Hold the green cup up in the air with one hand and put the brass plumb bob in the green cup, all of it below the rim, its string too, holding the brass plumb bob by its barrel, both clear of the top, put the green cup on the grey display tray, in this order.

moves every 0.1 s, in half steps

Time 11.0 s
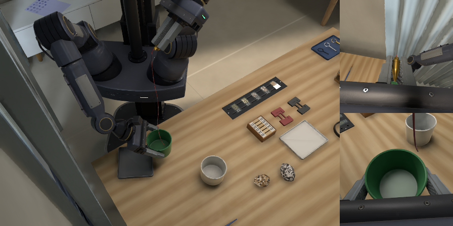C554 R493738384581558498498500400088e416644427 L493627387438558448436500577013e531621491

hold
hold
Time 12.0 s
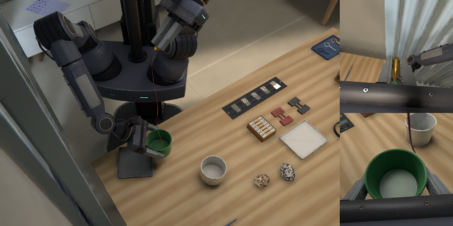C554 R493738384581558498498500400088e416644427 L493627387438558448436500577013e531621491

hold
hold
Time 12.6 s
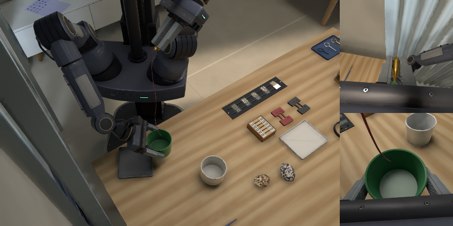C554 R493738384581558498498500400088e416644427 L493627387438558448436500577013e531621491

hold
hold
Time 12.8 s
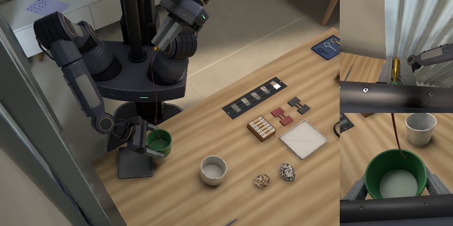C554 R493738384581558498498500400088e416644427 L493627387438558448436500577013e531621491

hold
hold
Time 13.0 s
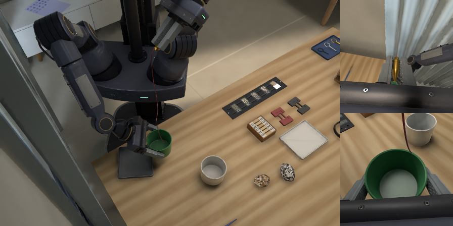C554 R493738384581558498498500400088e416644427 L493627387438558448436500577013e531621491

hold
hold
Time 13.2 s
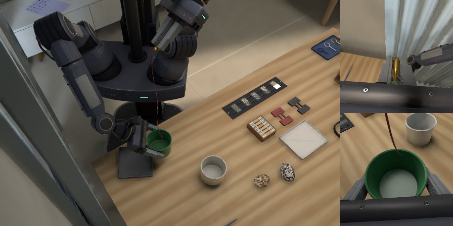C554 R493738384581558498498500400088e416644427 L493627387438558448436500577013e531621491

hold
hold
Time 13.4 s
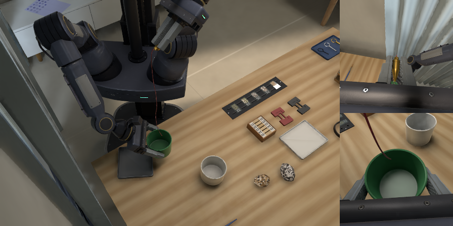C554 R493738384581558498498500400088e416644427 L493627387438558448436500577013e531621491

hold
hold
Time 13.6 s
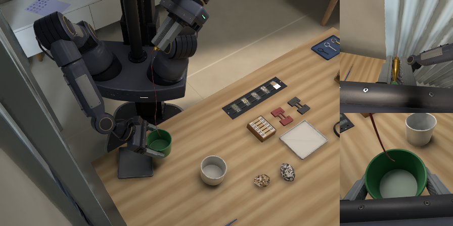C554 R493738384581558498498500400088e416644427 L493627387438558448436500577013e531621491

hold
hold
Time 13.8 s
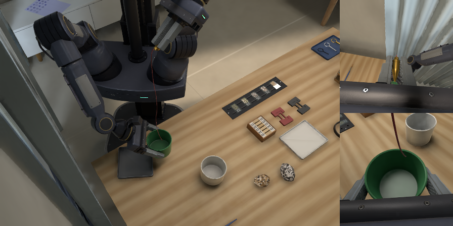C554 R493738384581558498498500400088e416644427 L493627387438558448436500577013e531621491

hold
hold
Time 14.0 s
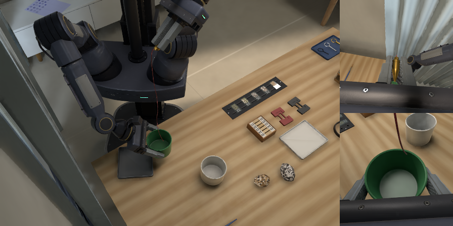C554 R493738384581558498498500400088e416644427 L493627387438558448436500577013e531621491

hold
hold
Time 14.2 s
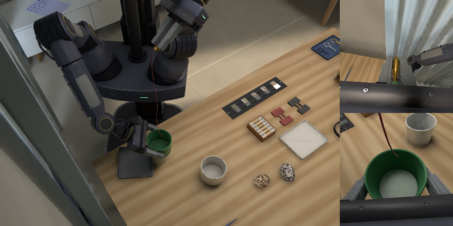C554 R493738384581558498498500400088e416644427 L493627387438558448436500577013e531621491

hold
hold
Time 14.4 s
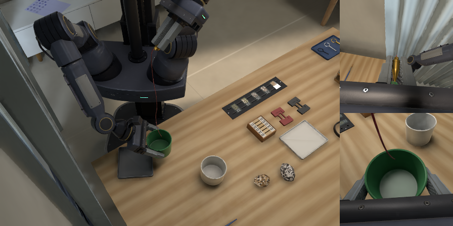C554 R493738384581558498498500400088e416644427 L493627387438558448436500577013e531621491

hold
hold
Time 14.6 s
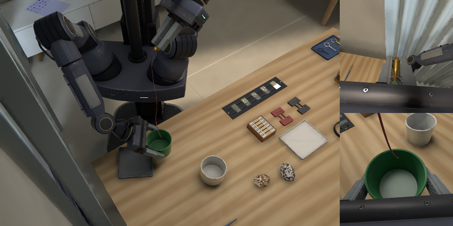C554 R493738384581558498498500400088e416644427 L493627387438558448436500577013e531621491

hold
hold
R504494499 L497504503
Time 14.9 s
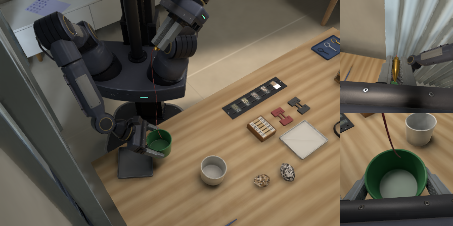C554 R493738384581558498498500400088e416644427 L493627387438558448436500577013e531621491

R507488496 L497512503
R508478493 L497528503500502500500
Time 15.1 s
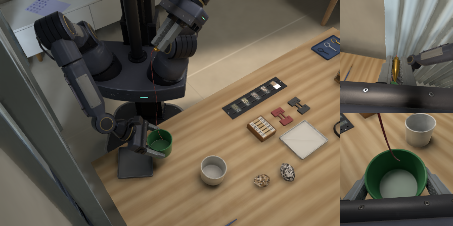C554 R494737383581558498498500400088e416644427 L493628387438558448436500577013e531621491

R507470494 L499542502
R504466499501500502500 L497554503500504500500
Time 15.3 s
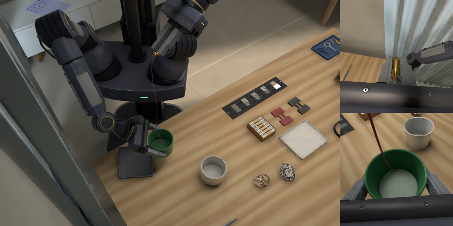C554 R495734383581558498498500400088e417643428 L493632387437558448436500577013e530621492

R501468502 L497560503502504499500
R499474502501500502500 L496566501503508497500
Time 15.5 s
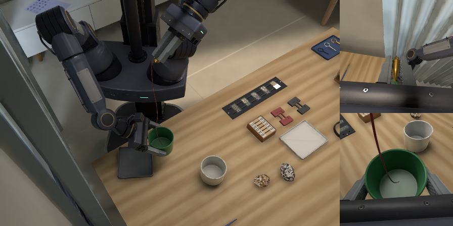C554 R495731383581559499498500400088e418641430 L493639387436558450438499578013e530621493

R499480502499500504500 L498568499505510496500
R499484502499500504500 L497570497505512496500
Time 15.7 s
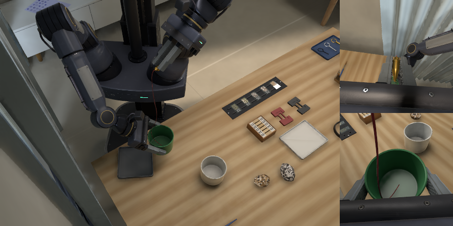C554 R495729383580560499498500400088e418640432 L493646386435560453440499580013e531621492

R499486504500500506500 L496570499505512496500
R499486504 L496570499503512497500
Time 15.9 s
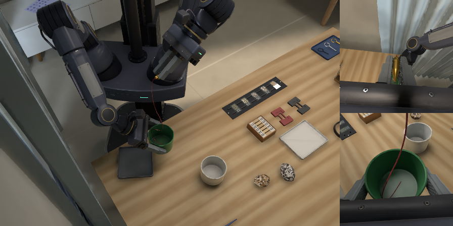C554 R495728383579562499498500400088e419638433 L492653386434562457444498583013e532621490

R499484502500500506500 L496572499503510497500
R499486502 L498570499505510496500
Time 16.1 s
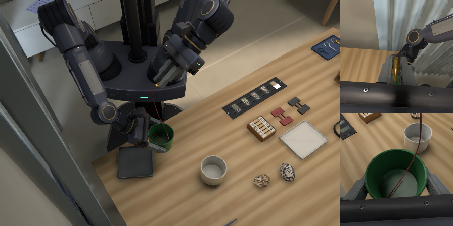C554 R495727383577563499498500400088e419637434 L492661386433563460447498585013e533621487

R499486504500500506500 L498570499505512494500
R497486505 L498572499505512494500
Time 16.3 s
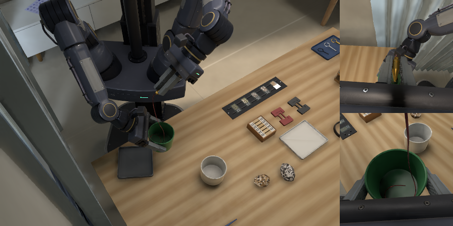C554 R495725383576565499498500400088e420636436 L492669385432564464451497587013e535621484

R499486502500500506500 L496570499505512496500
R497486503 L496570499503512497500
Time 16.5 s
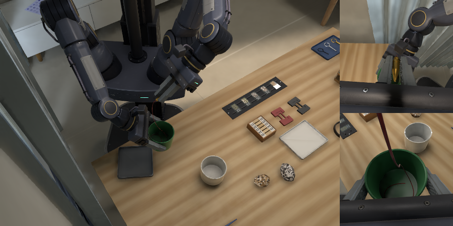C554 R495724383575566499498500400088e421635437 L492676385432566468455496589013e536621480

R499484504500500506500 L498572499503512495500
R497484505 L498572499503510495500
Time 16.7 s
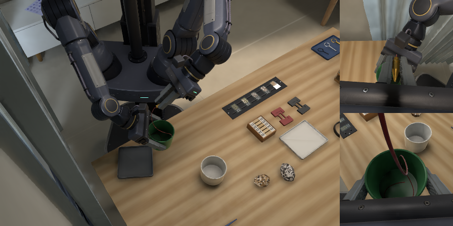C554 R495723383574568499498500400088e422634438 L492683384431567472458496591013e538622476

R499484504500500506500 L498572499505510494500
R499486502500500506500 L498570499505512494500
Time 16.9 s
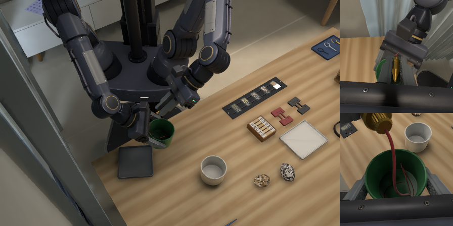C554 R495721384572569499498500400088e422634440 L491691384432569475462495592013e539622471

R499486502 L496568499503512495500
R499488502499500504500 L494564500501508496500
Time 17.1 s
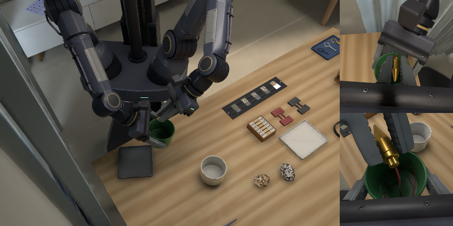C554 R495720384571571499498500400088e423633441 L491698384432570479466494594013e541624466

L492560500501506498500
R499494502 L489550499
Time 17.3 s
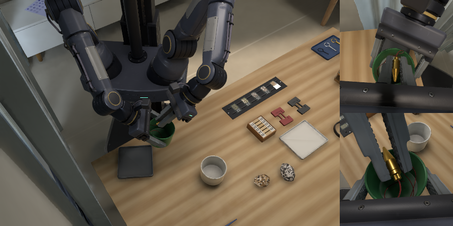C554 R495719384570572498498500400088e424632442 L490705383432571481468494595013e543625462

L487548500
L485544500499500498500
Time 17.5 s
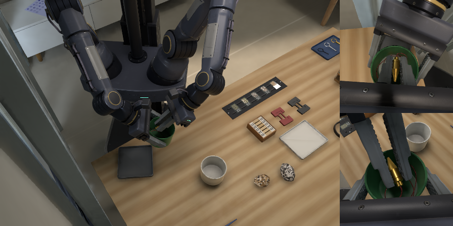C554 R495719384570572498498500400088e424632442 L489710383432571482469494595013e544626458

L485544500
L485542500
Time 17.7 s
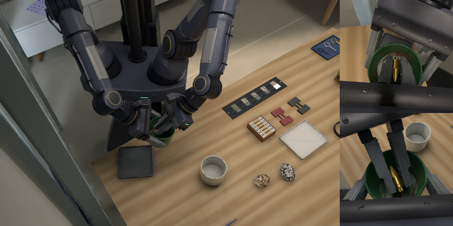C554 R495719384570572498498500400088e424632442 L488715383432571482469494595013e544627455

L486538502e516518470
L490528501e514514477
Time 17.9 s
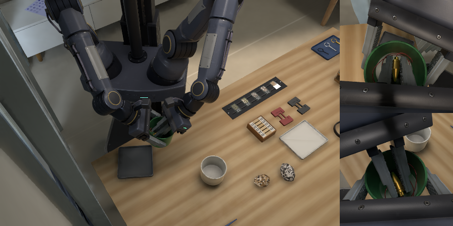C554 R495719384570572498498500400088e424632442 L486719383432571482469494595013e546629452

L494516502
L494508502
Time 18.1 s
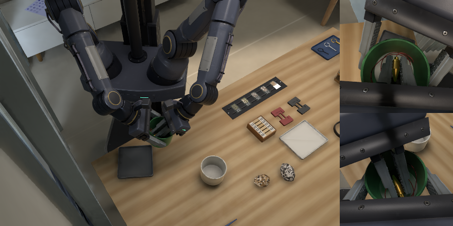C554 R495719384570572498498500400088e424632442 L486721383432571482469494595013e547630451

hold
hold
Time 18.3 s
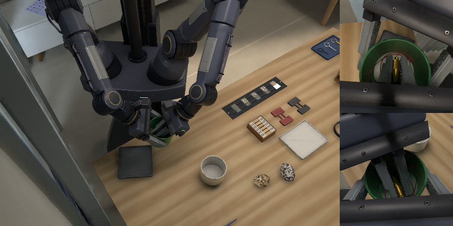C554 R495719384570572498498500400088e424632442 L486722383432571482468494595013e547630450

hold
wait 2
L499498502500500500510
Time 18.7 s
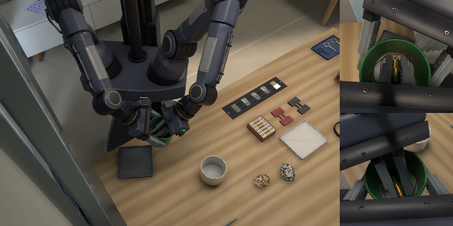C554 R495719384570572498498500400088e424632442 L486722383432571482469494595013e547630450

hold
hold
